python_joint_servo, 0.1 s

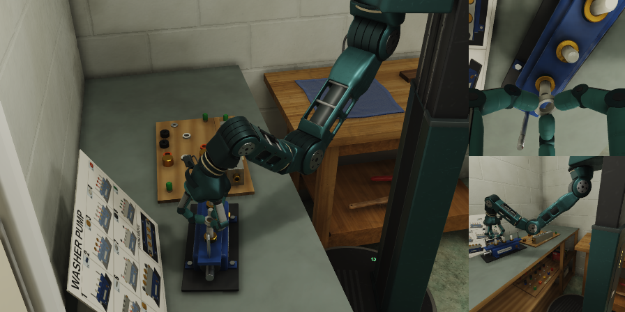R joints -50 45 87 -27 -101 -148, 459 376 130, -2 0 -100, -100 -8 2, 20, tips 0 -19 134, 16 9 136, -15 9 135. Torso joints 592. Base. Camera 333 1253 934, 6 -82 -57, -100 -7 -2
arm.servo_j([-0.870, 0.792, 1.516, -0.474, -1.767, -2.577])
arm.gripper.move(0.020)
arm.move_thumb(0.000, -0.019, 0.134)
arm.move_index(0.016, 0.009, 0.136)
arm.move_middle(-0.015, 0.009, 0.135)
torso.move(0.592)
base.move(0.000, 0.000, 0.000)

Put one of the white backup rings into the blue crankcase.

arm.servo_j([-0.815, 0.875, 1.356, -0.353, -1.815, -2.566])
arm.gripper.move(0.005)
arm.move_thumb(0.000, -0.012, 0.132)
arm.move_index(0.002, 0.001, 0.124)
arm.move_middle(-0.002, 0.002, 0.125)
